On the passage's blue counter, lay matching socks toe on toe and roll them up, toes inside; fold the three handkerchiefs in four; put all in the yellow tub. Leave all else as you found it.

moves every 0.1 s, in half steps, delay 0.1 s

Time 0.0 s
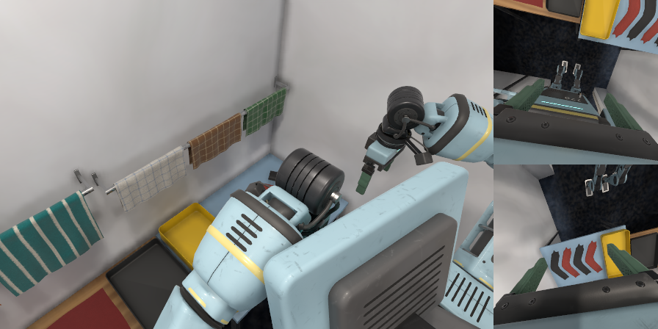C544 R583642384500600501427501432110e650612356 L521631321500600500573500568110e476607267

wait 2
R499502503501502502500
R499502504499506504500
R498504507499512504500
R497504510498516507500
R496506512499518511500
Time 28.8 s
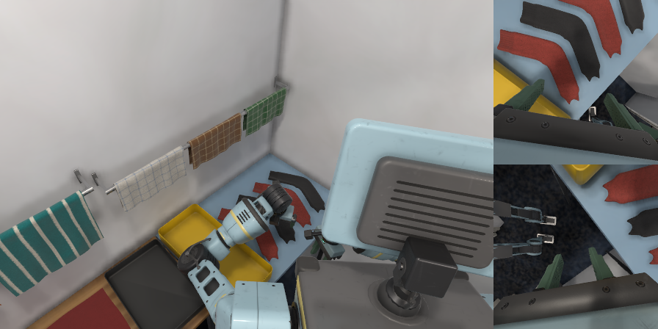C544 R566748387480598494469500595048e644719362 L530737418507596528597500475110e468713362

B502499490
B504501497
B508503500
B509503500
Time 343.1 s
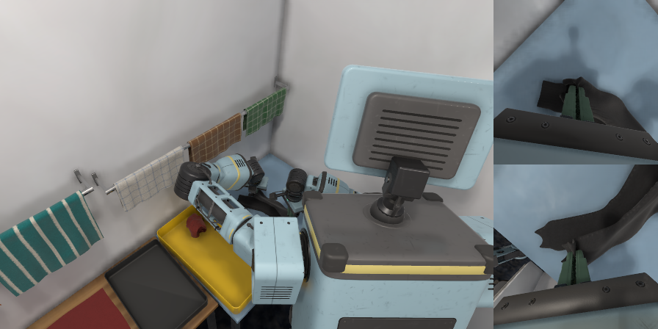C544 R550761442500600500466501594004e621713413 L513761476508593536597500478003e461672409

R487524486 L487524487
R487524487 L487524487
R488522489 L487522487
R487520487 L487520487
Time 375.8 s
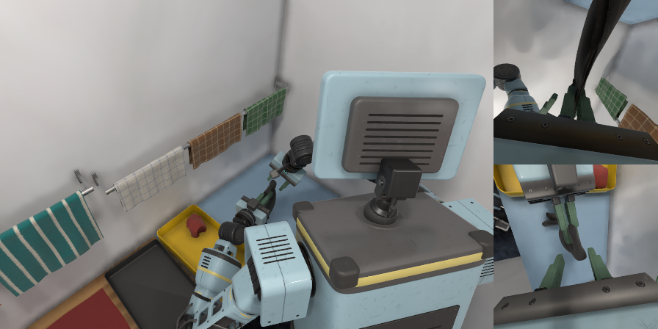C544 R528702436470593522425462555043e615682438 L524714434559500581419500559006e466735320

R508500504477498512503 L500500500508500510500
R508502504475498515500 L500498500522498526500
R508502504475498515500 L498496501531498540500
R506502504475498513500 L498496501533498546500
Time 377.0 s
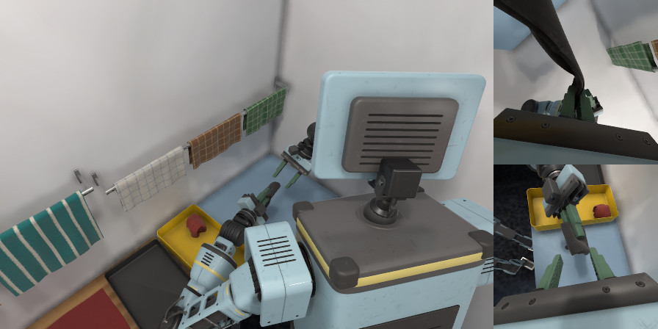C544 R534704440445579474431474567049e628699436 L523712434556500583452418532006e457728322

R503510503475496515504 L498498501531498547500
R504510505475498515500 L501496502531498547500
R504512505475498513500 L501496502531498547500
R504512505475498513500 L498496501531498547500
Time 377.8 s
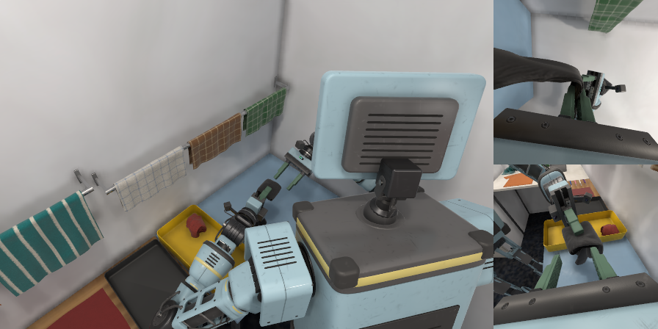C544 R535709442433552447432486572053e629712430 L523710435554500584519402488006e453724324

R500522506475498513504 L498498501529498547500
R498524507475498513500 L500500500529500549500
R498526507475498513505 L500500500529500549500
R496528508475498515500 L500500500529500549500
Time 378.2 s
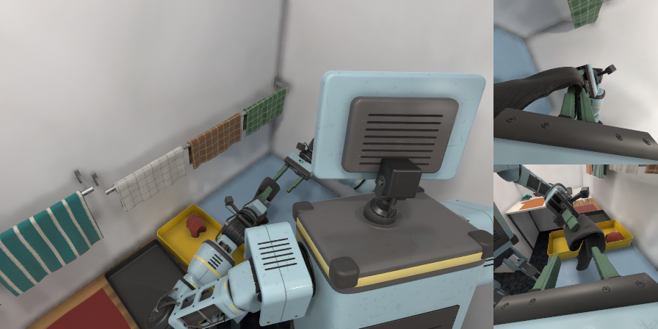C544 R535714443430534437432492573057e627717427 L523710435553500585551420469006e450720326

R496532508475498515500 L500500500529502549500
R494532508477498512500 L500500500531502549500
R496526508482498508500 L500500500531502549500
R499512503491498505500 L500500500529500549500
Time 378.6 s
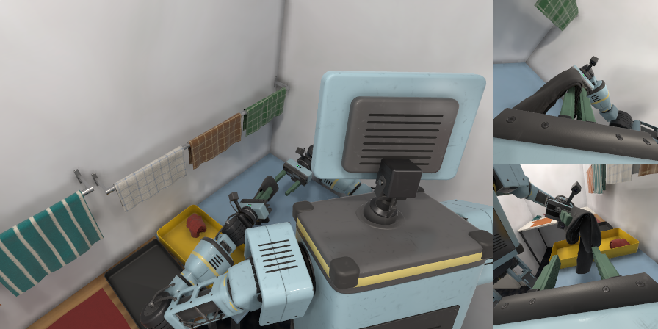C544 R534720445428515432431499572058e623720424 L523710435553501585574452453006e448717327

L500500500529500549500
L500500500531502549500
L500502500531502549500
L500500500531502549500
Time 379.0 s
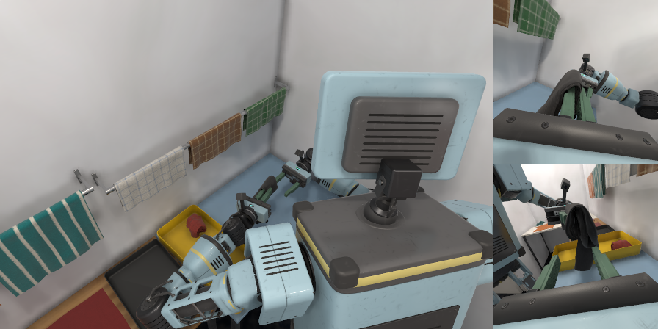C544 R534722445429510431430500572058e621719423 L523710435554501584584493446006e445714329

L500500500529502549500
L500500500529502549500
L500500500531502549500
L500500500531502549500
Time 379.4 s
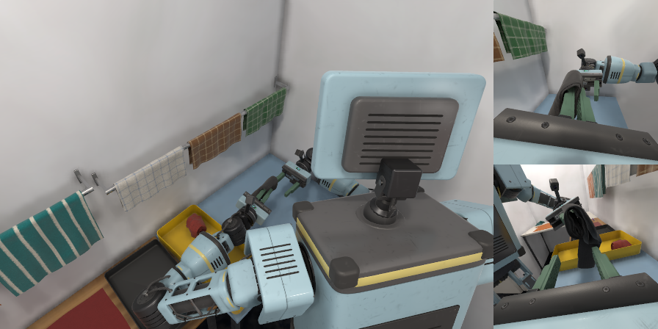C544 R534722445429511431430500572058e621719423 L523710435555502584578535448006e443710330

L500500500531502549500
L500500500531502549500
L500500500531502549500
L500500500531502549500
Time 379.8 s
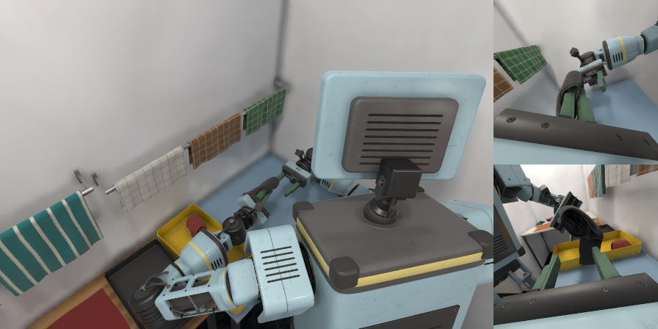C544 R534722445429511431430500572058e621719423 L523710435555503583558571460006e441706332

L500500500531502547500
L500500500531502547500
L500500500531502549500
L500500500531502549500
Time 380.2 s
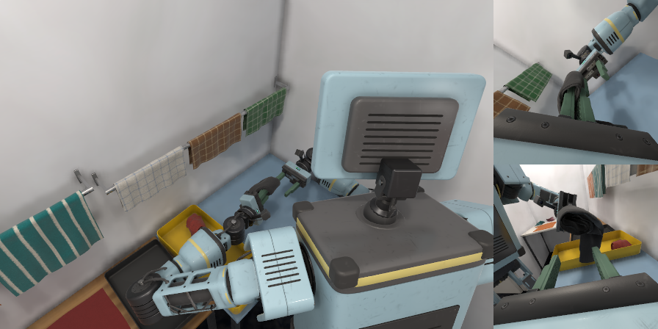C544 R534722446429511431430500572058e621719423 L523710435555503583527594478006e440703334

L500500500531502549500e491478511
L502500499531502549500
L502500499526502538500
hold
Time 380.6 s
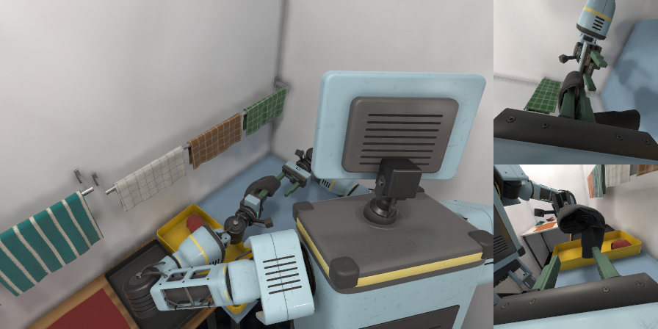C544 R534722445429511431430500572058e621720423 L523710435555504583492600501006e438699336

hold
L498500501501500502500
hold
L500500500
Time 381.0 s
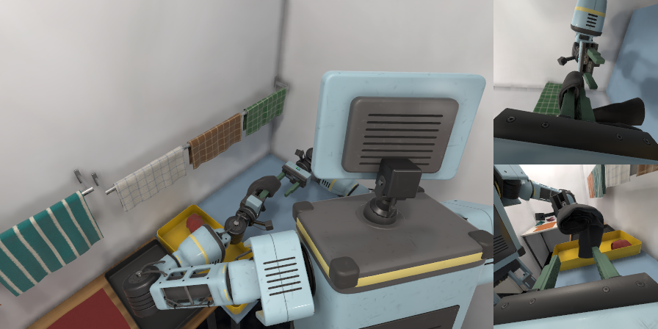C544 R534722445429511431430500572058e621720423 L523710435556504583484598507006e438698336

hold
hold
hold
hold
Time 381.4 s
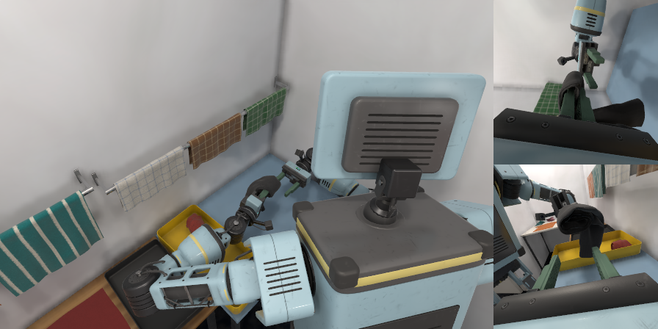C544 R534722445429511431430500572058e621720423 L523710435555504583483598507006e438698336

hold
hold
hold
hold
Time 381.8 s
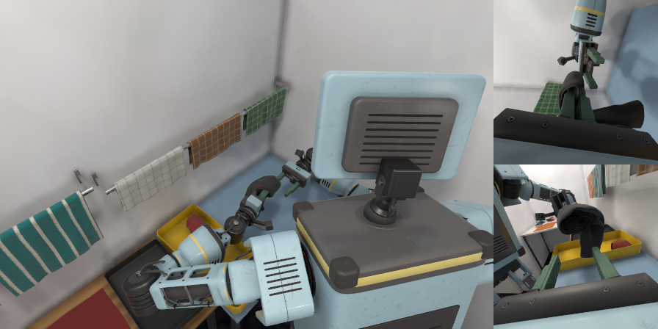C544 R534722446429511431430500572058e621720423 L523710435556504583483598507006e438698336

hold
hold
hold
hold
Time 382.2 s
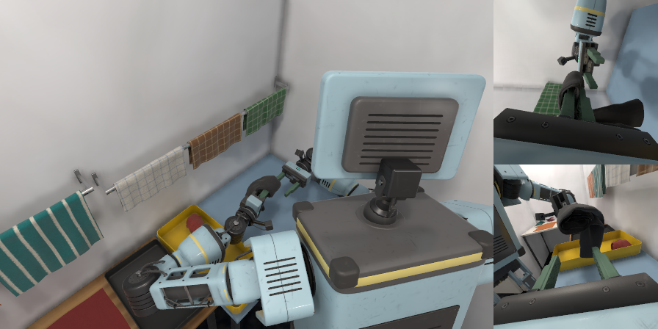C544 R534722446429511431430500572058e621720423 L523710435556504583483598507006e438698336

hold
hold
hold
hold
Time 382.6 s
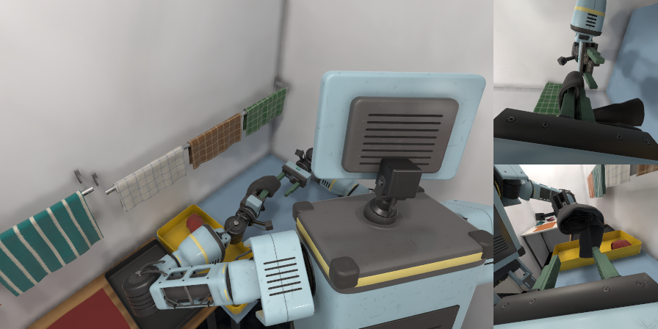C544 R534722446429511431430500572058e621720423 L523710435556504583483598507006e438698336

hold
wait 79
L500500500513502519500
L500500500525504536500
L500500500530504545500
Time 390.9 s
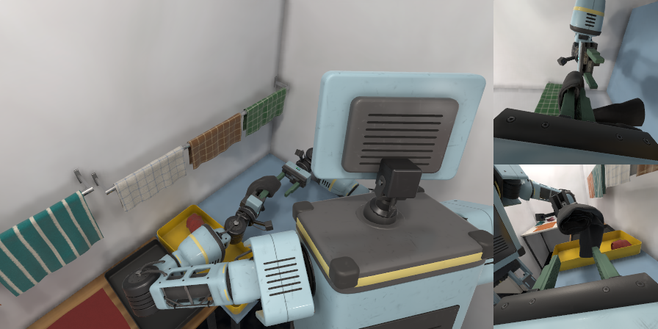C544 R534722445429511431430500572058e621720423 L523710435556504583479597510006e438698336

L502498499530504545500
L502498499530506545500
L500500500532506544500
L499502498532504544500
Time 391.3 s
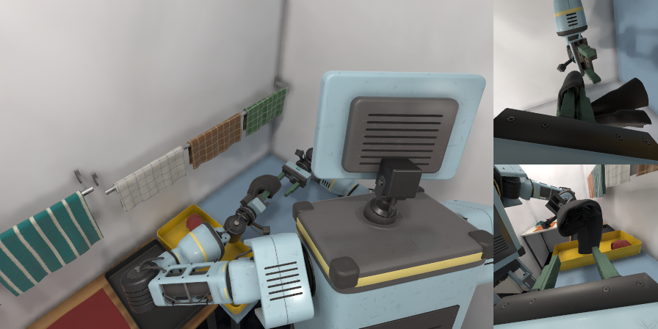C544 R534722446429511431430500572058e621720423 L524710435558504582450581531006e437695338

L499500498530504545500
L502500499529506543500
L502500499531506542500
L502500499532506544500
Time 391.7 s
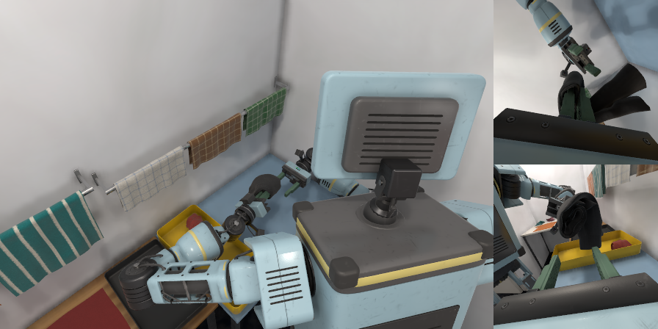C544 R534722445429511431430500572058e621720423 L523710435559505581429552549006e436693339

L500500500532504544500
L500500500531504542500
L500500500530506538500
L500500500519504525500
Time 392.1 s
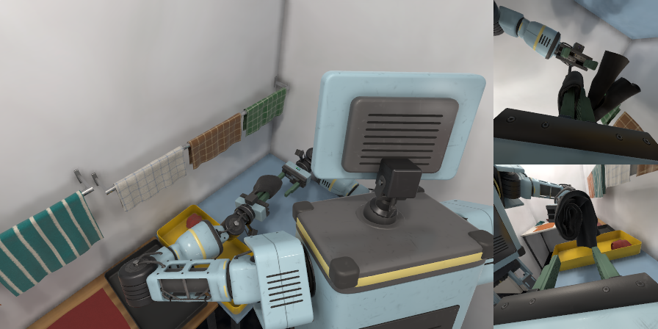C544 R534722445429511431430500572058e621720423 L524710434560505580421514559006e436691339

hold
hold
L500500500500500500500
hold
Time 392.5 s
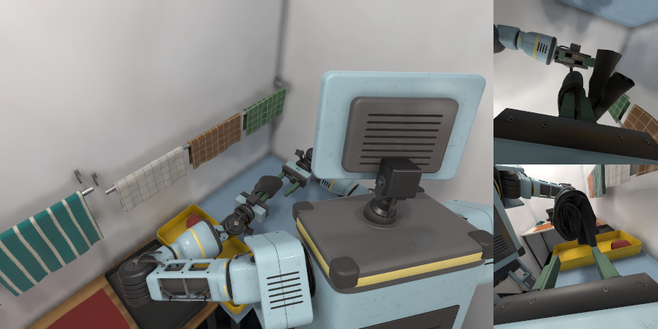C544 R534722446429511431430500572058e621720423 L524710434561505579421500561006e435690340

hold
hold
hold
hold
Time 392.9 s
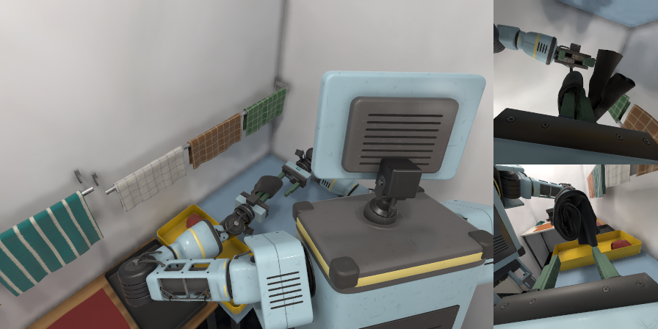C544 R534722446429511431430500572058e621720423 L524710434561505579421500561006e435690340

hold
hold
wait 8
R497502505498500501503 L502500499500502500500
R498502511497500503505 L502500499500504500500
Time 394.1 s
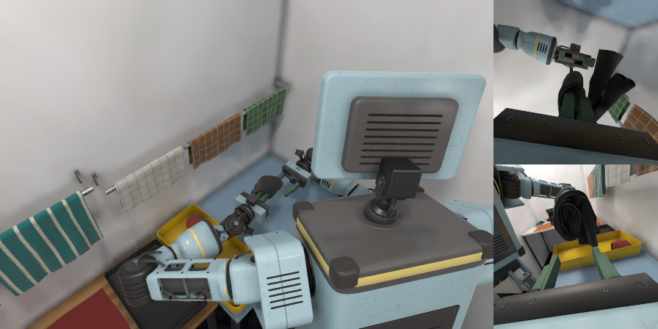C544 R534722446429511431430500572058e621720423 L524710434561505579421501561006e435690340

R496502512 L504500499501506502500
R496504512497500503500 L504500499503506501500
R496504512 L504498499502504499500
R497504510497500503503 L504500499500504500500e501500502
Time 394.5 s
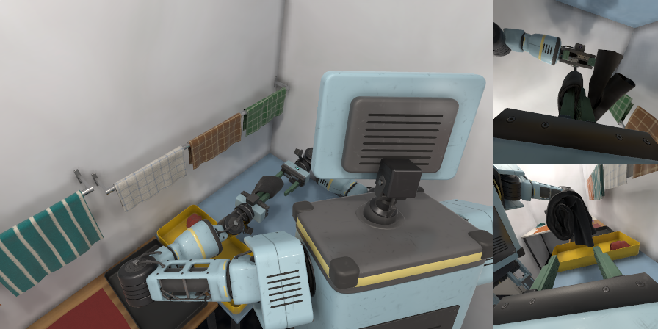C544 R533723448429508430430500572063e618717424 L524710434564505577423500564006e436691339

R496502508 L504498499500506500500e501502502
R496504508497500503500 L504500501500506500500e502508499
R494502508 L504500499500506500500e503512497
R494500506499502503504 L504498499502506499500e504512494
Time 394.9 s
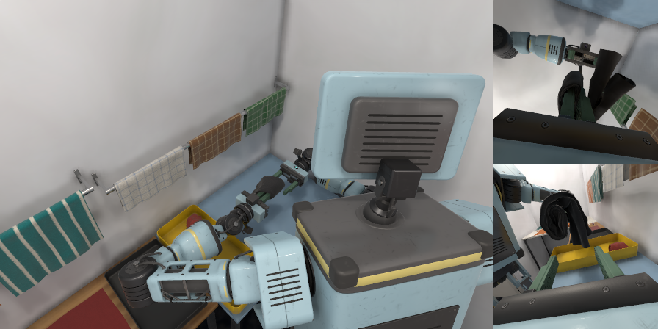C544 R533724450429505430430500571066e616715425 L525710434567505574426501567006e436692339

R495502504497502503500 L504500499502506499500e504516494
R497500505497500503500 L504498499500506500500e504516494
R499502504497500503500 L504502499500504500500e502510499
R497498503 L504500499500504500500e499496504
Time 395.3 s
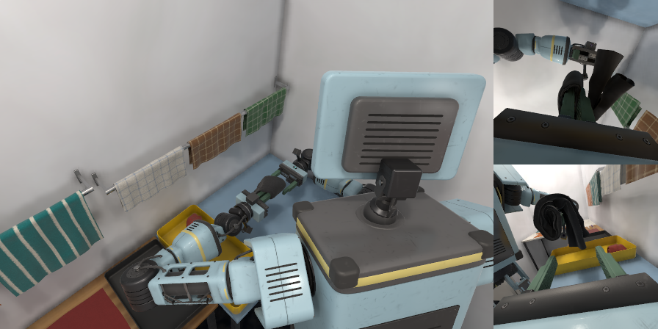C544 R532724451428502431431500572070e613713425 L526710434570505571429501570006e437695338

R496500499498500501500 L506500498500506500500e496482512
R494498496 L504498499500506500500
R491502492 L504500499500506500500
R488500489 L504498499500506500500
